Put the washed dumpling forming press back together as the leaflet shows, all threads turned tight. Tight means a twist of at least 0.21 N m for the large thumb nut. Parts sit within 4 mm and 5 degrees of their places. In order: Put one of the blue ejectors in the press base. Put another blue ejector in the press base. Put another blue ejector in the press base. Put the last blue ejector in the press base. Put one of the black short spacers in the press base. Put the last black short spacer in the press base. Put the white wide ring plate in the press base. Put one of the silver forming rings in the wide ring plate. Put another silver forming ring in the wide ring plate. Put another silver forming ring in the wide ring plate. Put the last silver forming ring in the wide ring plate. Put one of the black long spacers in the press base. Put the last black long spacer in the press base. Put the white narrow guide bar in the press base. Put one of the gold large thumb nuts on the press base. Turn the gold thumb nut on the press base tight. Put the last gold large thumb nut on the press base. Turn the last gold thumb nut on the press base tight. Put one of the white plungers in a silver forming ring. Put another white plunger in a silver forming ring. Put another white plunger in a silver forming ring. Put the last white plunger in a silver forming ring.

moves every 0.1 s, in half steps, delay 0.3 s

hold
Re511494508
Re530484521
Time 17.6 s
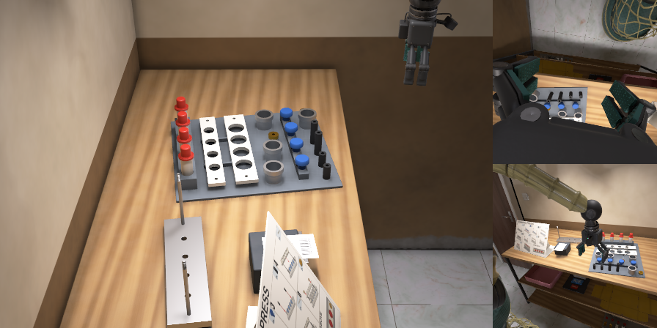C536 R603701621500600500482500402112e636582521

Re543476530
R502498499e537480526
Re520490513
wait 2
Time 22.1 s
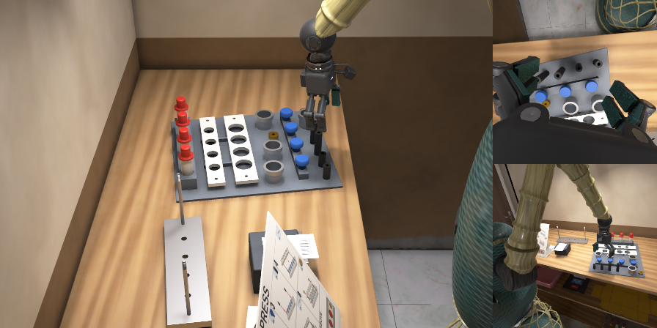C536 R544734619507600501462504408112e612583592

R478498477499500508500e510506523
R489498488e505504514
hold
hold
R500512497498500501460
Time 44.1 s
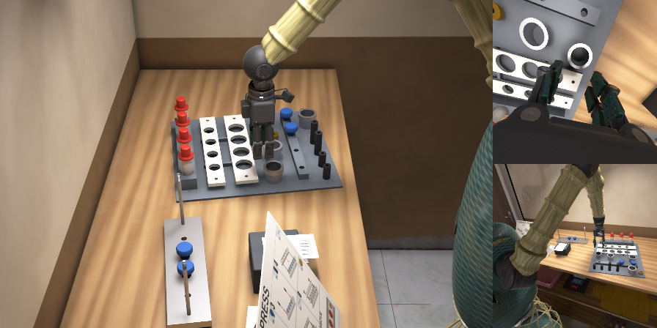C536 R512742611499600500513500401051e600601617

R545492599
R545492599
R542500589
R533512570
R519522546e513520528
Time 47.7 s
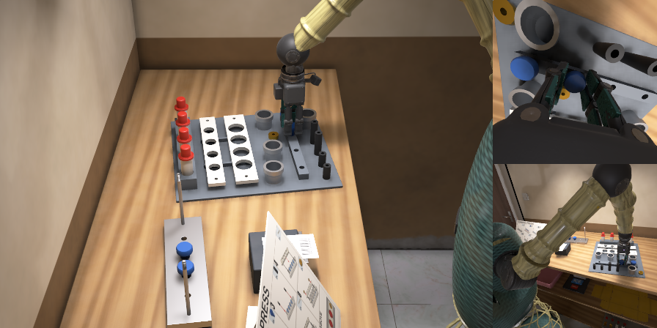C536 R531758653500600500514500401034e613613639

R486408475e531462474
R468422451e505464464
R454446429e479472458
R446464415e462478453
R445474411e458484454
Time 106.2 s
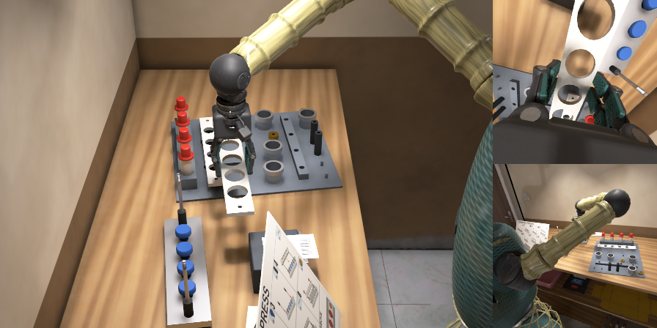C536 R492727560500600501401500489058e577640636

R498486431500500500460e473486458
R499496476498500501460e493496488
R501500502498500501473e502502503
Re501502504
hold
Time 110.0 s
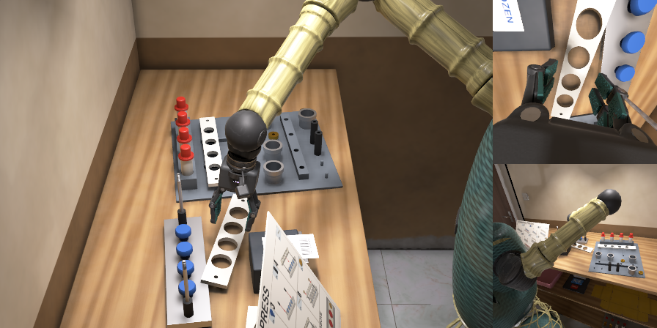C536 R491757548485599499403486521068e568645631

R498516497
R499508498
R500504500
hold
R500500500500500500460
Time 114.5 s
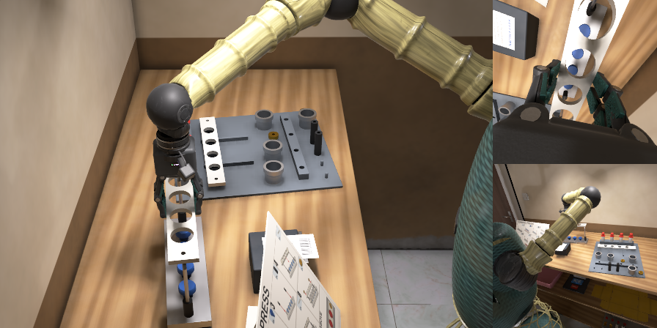C536 R464722524500600501401500489058e551643602

R501514502
hold
hold
R500510500
R502506499e497508502
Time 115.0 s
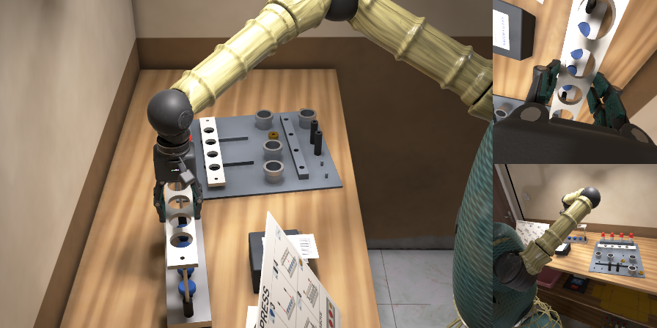C536 R464724523499600501401499489058e551643602

R502504496
R501504494
R498504497
R494504502
R498504504
R504504502
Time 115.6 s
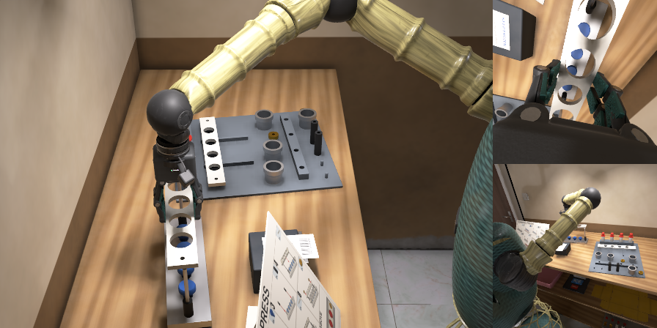C536 R464724523500600501401500489058e550644602

R506504501
hold
hold
hold
R501504504
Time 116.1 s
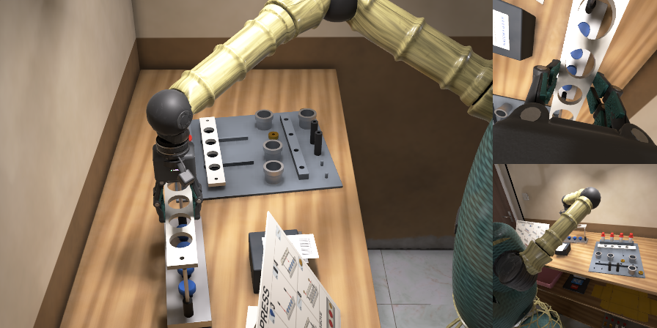C536 R464724523500600501401500489058e551643603

R500504507
R505504504
R508502497
R502498493
R496496495
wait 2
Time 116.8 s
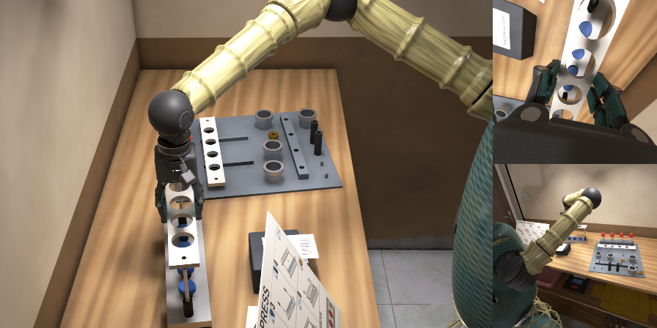C536 R465725524500600501401500489058e551643603

hold
R500504500
R501506502
R501506502e498508504
hold
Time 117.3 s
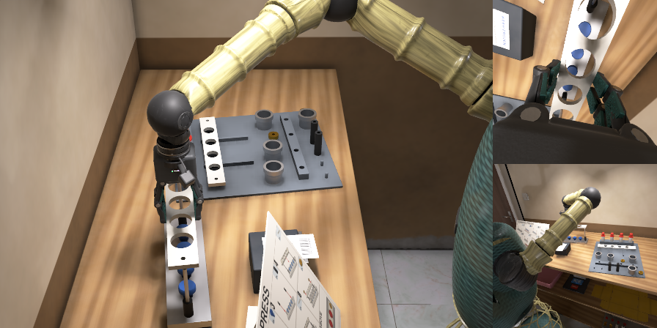C536 R465725524500600501401500489058e551643603

hold
hold
R502506499
R500514500
R500516500
R500516500
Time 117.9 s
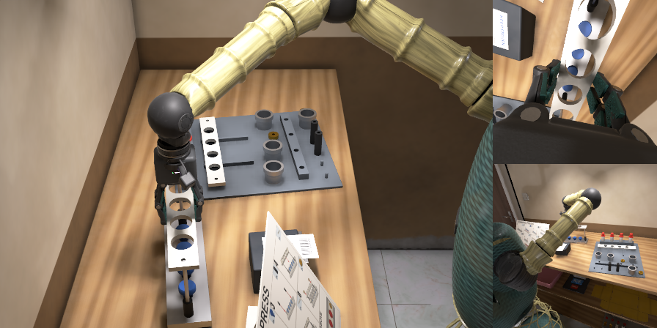C536 R465726524500600501401500489058e550645603

R500514500
R500512500
hold
R502502499
hold
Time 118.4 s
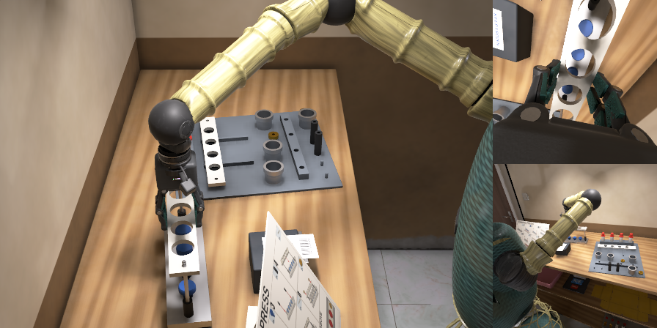C536 R465730524500600501401500489058e550646603

hold
R500522500e494516502
R500546500e488526501
R500564500e486532501
R499566498e486532501
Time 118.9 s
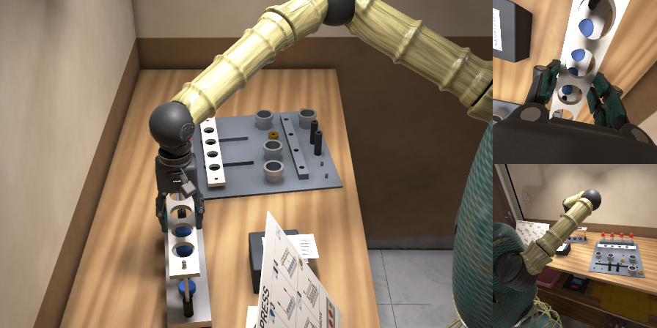C536 R465735524500600501401500489058e549647603

R502562499e487530500
R500548500e492522499
R500532500e493516498
R502518499e494512499
R502508499e497504500
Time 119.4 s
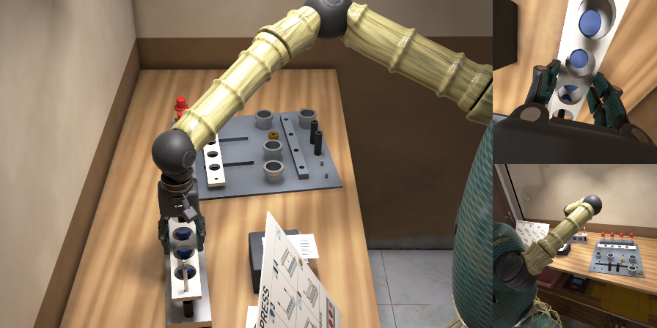C536 R465750524500600501401500489058e546655603

hold
hold
hold
R500504500500500500510
R500504500500500500507
hold
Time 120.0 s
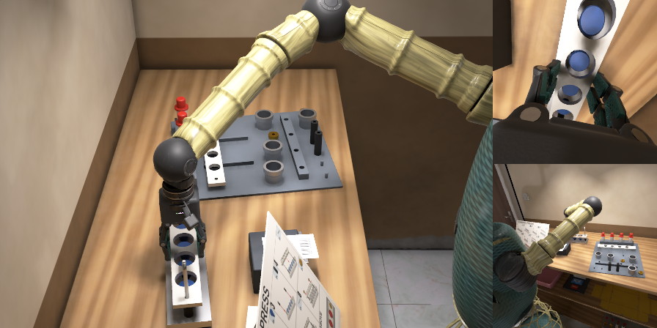C536 R465752524500600501401500489058e545656603

hold
R500484500
R500460500
R512450516e520474520
R533458547e536476551
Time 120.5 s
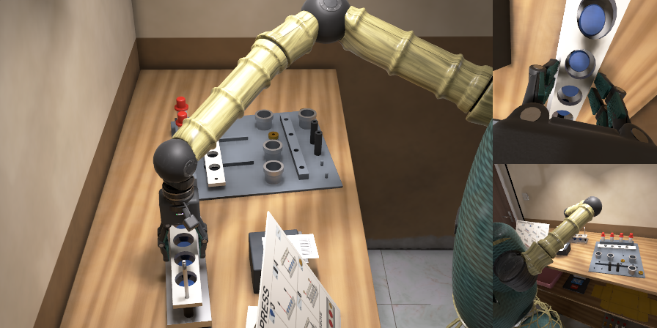C536 R465751524500600501401500489065e545656603

R548474577499500498503e550478573
R552486589e556482581
R555494589e559488581
R556496588e562490579
R558496589502498499500e565492576
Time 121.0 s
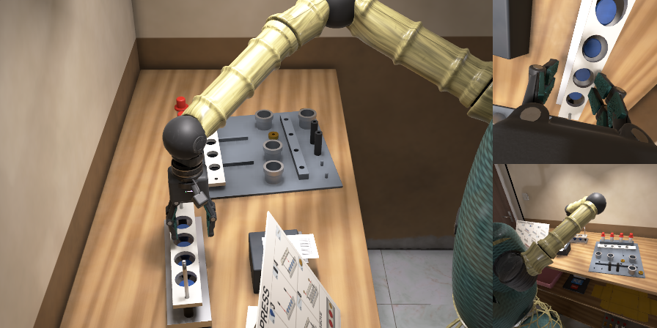C536 R472742536499600501401499489068e556649617

R557496592e569494575
R556496591e570500573
R556496591e574500572
R557498592e578498566
R558496589499500498500e581504564
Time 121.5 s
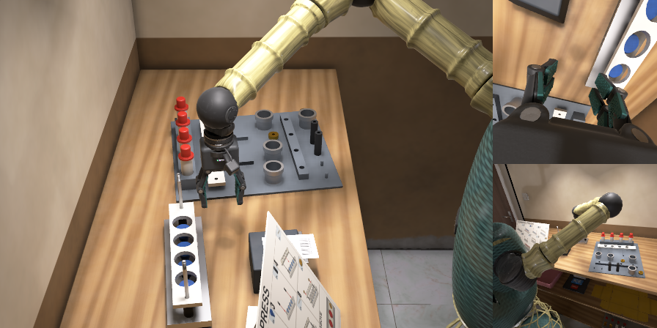C536 R488741560499600501401499488068e574647638

R556496588e581508561
R558496589e583510557
R556496591502498499500e587512555
R555496589e586514550
R548504577e573520543
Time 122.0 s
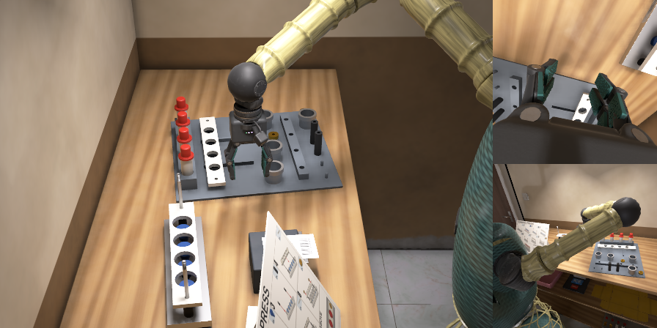C536 R505740587499600500401499488068e597649656

R535518556
R522528536
R509524516
R502514503
R502508499
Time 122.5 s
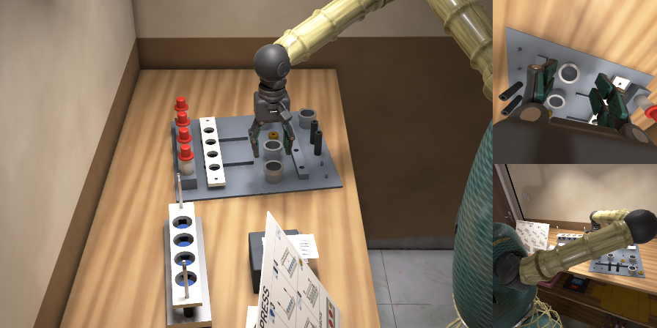C536 R517744605500600500401500487068e614654666

R499504498
R499502498
hold
hold
hold
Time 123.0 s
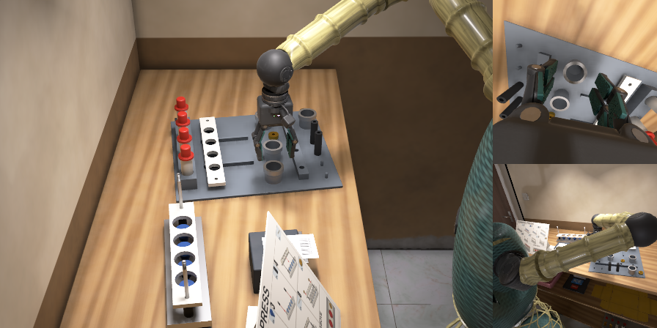C536 R517746605500600500401500487068e614654666

R500524503500500500496
R498548504e492524506
R497552502
R498540501
R500524497498500501500
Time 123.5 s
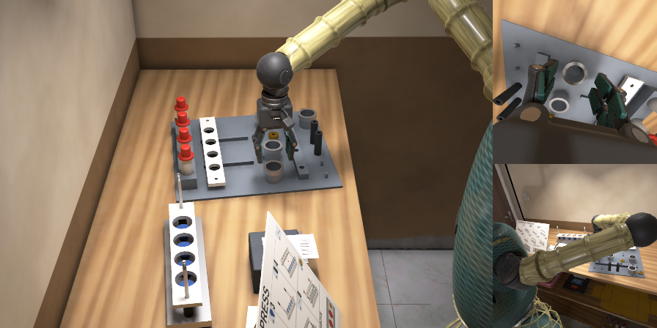C536 R517753606500600500401500487064e613657666

R500512497
hold
hold
R502500499500500500460
R502500499500500500460
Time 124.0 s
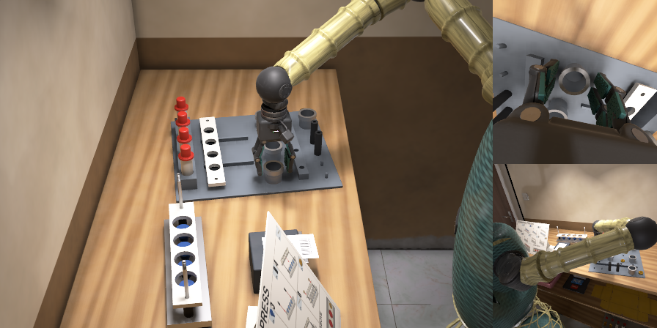C536 R517758606500600500401500487064e612659667

R500500500500500500460
R500500500500500500490
R499500498500500500490
R499500498500500500490
hold
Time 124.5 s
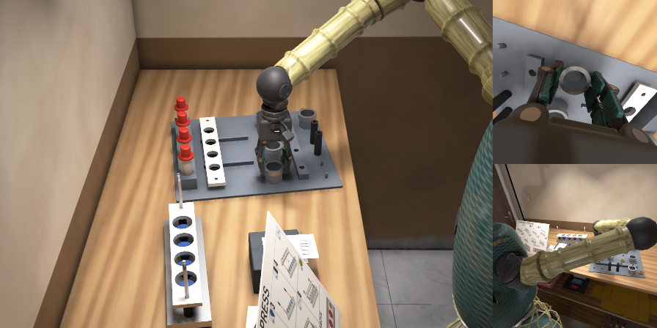C536 R517758606500600499401500487049e612659667

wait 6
R500472500
R498442497e513478498
R489416486e503470490
R477408472502500499500e487460480
R457418453e459458466
R442438436e436462455
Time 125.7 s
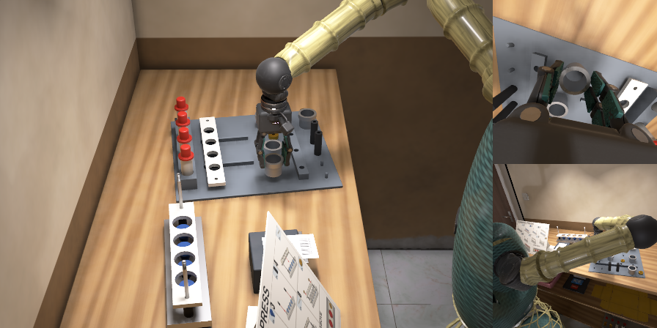C536 R516747605499600499401499487049e613655666

R434450429e426466448
R432454426e426470445
R433456425e427474443
R430456425e430476440
R430458425e433478438
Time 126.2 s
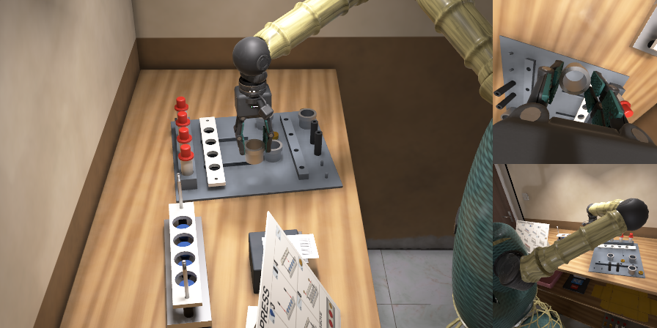C536 R499728587501600500401501487049e597645654

R432456426501502502500e435482437
R433456425e436482433
R433458425e438484431
R430458425e440488427
R432462426e442492426
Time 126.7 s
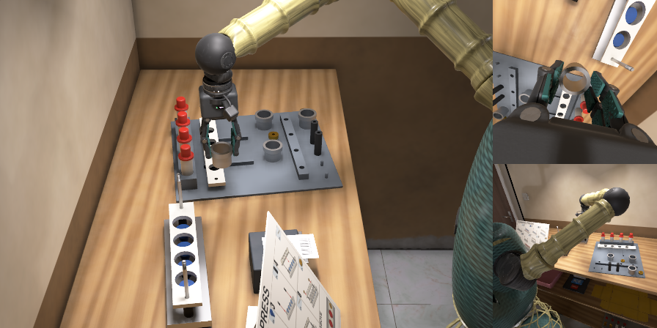C536 R482717569500600500401500488049e578639636

R437492430498502501500e441506432
R443528438e444520442
R464570462e457534467
R488594487e472540493
R500592500e483538508
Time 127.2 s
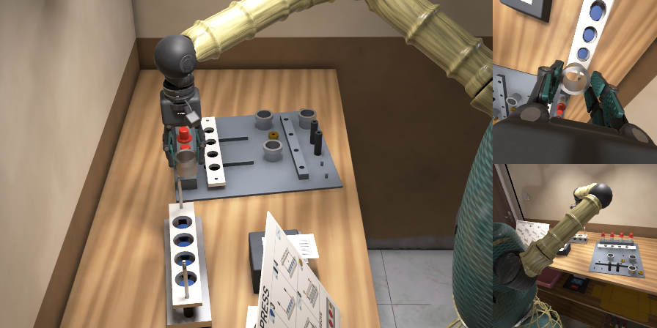C536 R462715549501600500401501489049e561640617

R502576503e488530507
R500550500e492524506
R502528499
R503514500
R503508500
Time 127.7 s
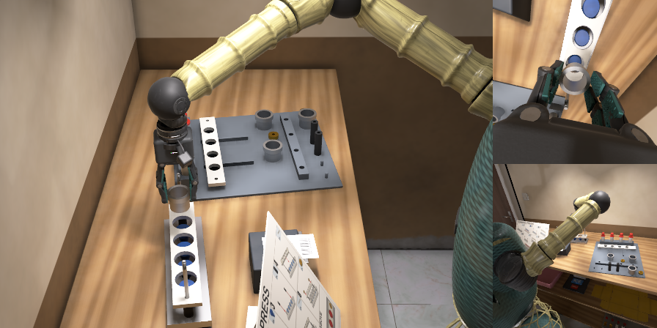C536 R461734548500600500401500489049e556649616

hold
hold
hold
R502512493
R504524489
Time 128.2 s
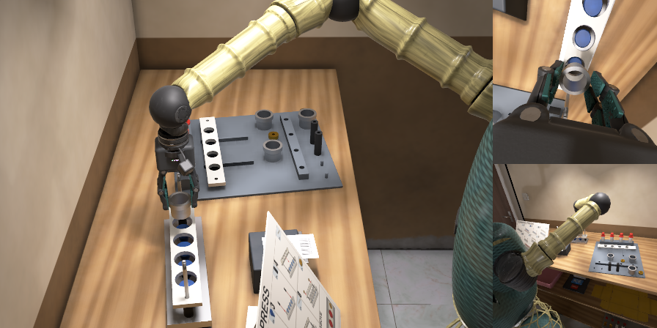C536 R462736548500600500401500489049e555650616

R504528492
R500520497
R500516500e496514505
R500514500
hold
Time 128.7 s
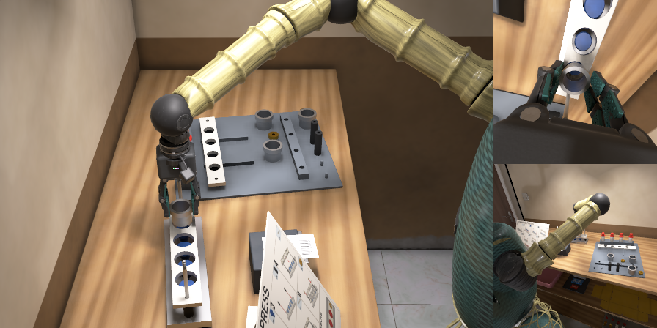C536 R462741547500600500401500489049e554651615

hold
R502498499
hold
R500502500
R500510500
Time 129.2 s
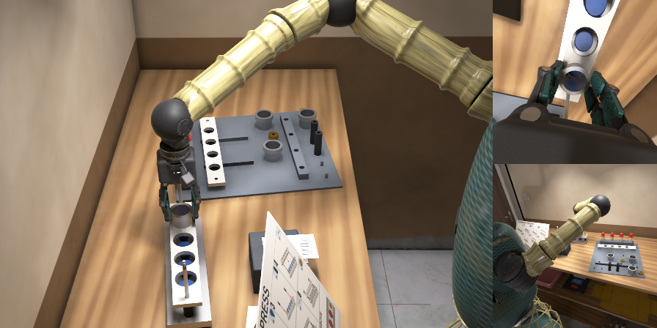C536 R462743547500600500401500489049e554653616

R502518499
R500522500
R500520500
R500516500
R502512499
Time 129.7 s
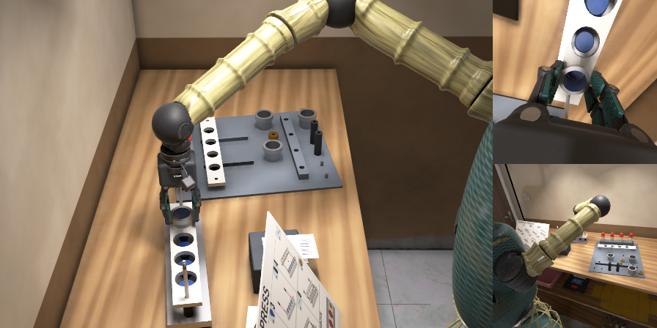C536 R462747547500600500401500489049e553654616

R500506500
R500504500
R502504499500500500500
Re500508503
hold
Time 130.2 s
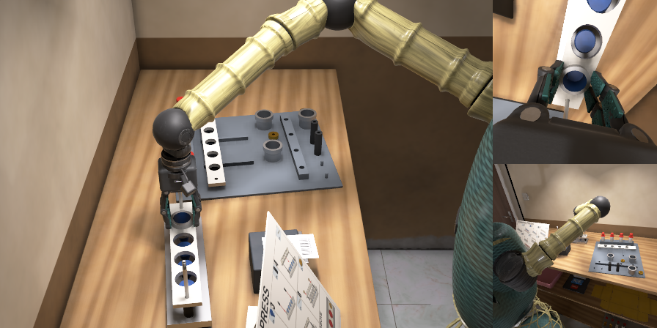C536 R462749547500600500401500489049e553655616

hold
R499504498500500500511
hold
hold
hold
hold
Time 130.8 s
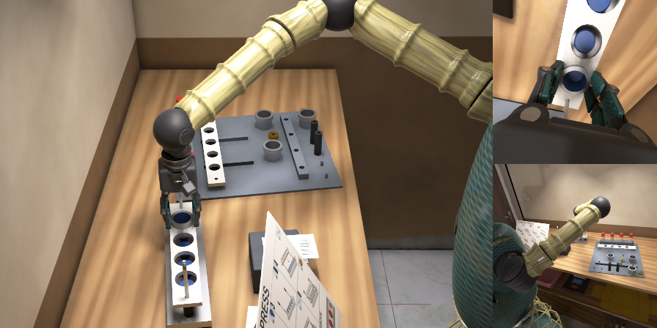C536 R462749547499600500401499489049e553655616

hold
R503494500
R502472499
R500446500e510476500
R502418503e518464504
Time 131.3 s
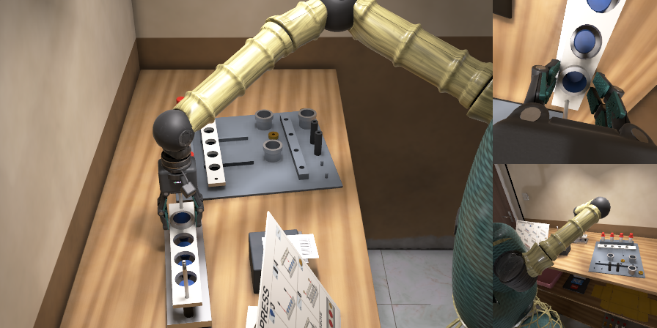C536 R462749547499600500401499489061e553655616

R508404511e524458509
R515400524e533454517
R523408538502500499507e542458526
R536430558e553466543
R547452572e560478560
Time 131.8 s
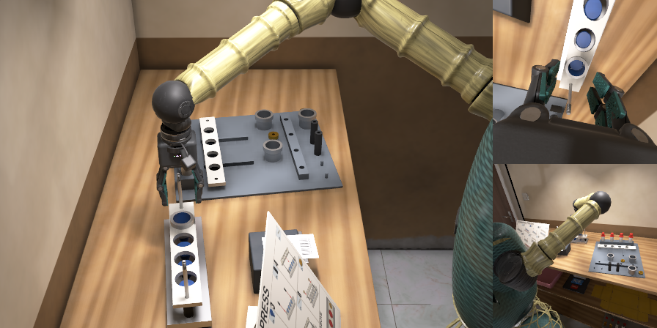C536 R465725551499600500401499489061e559645618

R553478583499498498500e564490567
R556502588e565500569
R555518589e565508569
R555526586e562514566
R554532585e563518563
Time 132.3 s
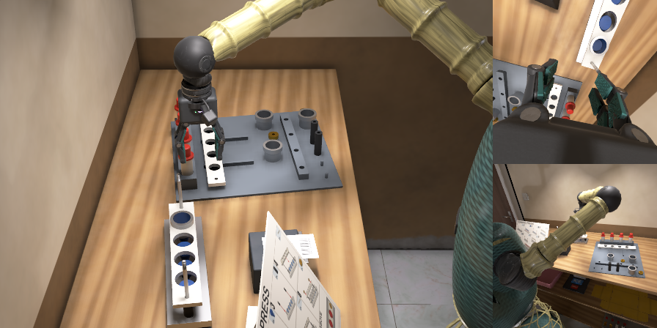C536 R479718572499600500401499488068e576640634

R554532585e565520559
R555530586e569520558
R555530586e569522555
R554528585502498499500e569524551
R554530585e569526548
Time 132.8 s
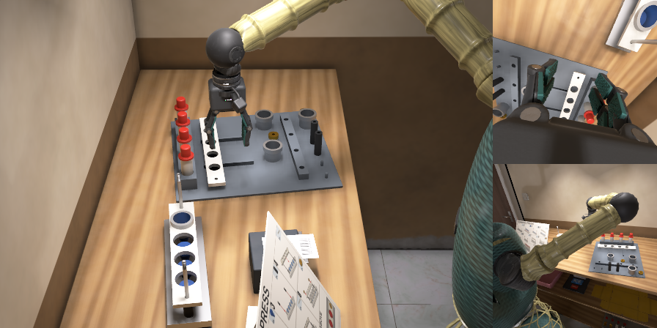C536 R492726593499600499401499488068e594645652

R554528585e572526546
R556530583e573528543
R554530582e573530540
R551532577e569530535
R539536561e549528525
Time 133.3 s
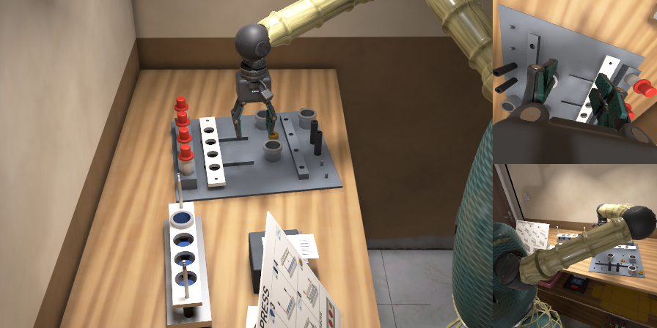C536 R508734616500600500401499487068e614652665

R525538539e530524517
R512534519
R504522505
R502510499
R500504497
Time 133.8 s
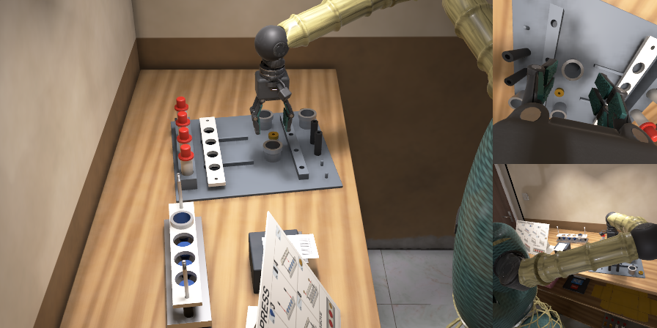C536 R517744630500600500401500487068e626659671

R499502498
hold
hold
hold
hold
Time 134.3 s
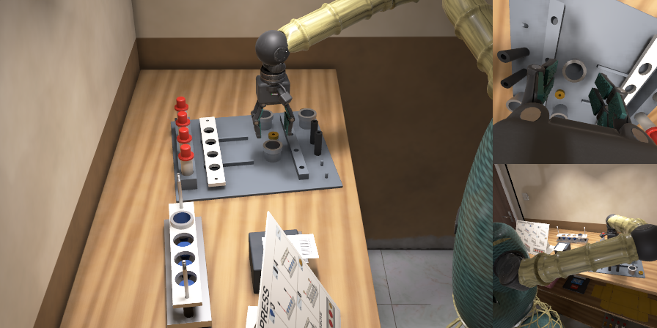C536 R517745630500600500401500487068e626660671

R502526499500500500497
R503550498
R502554499500498500500e495524506
R500542500
R500526500
R500512497
R499502498
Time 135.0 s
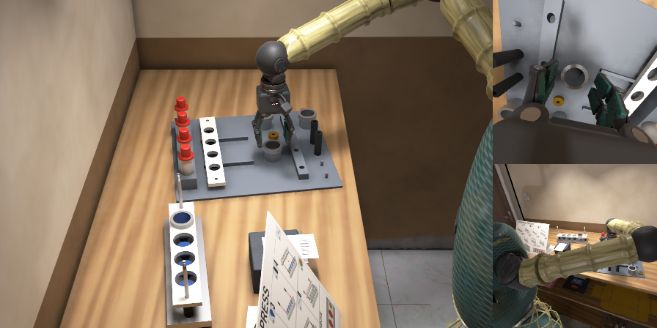C536 R517755630500600500401500486065e624664672

hold
R500498500500500500460
R502500499500500500460
R502500499501500502460
R500500500500500500460
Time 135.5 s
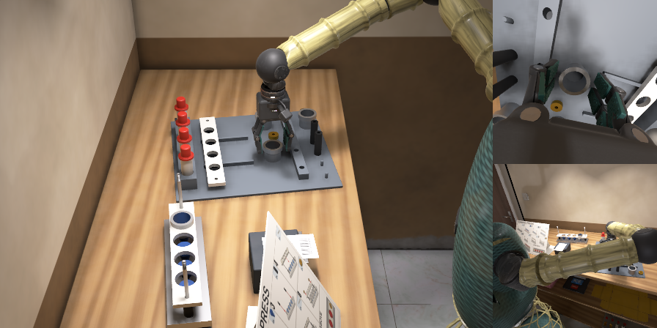C536 R518758630500600500401500486063e623664672

R499500498500500500490
R499500498500500500490
R499500498500500500490
hold
hold
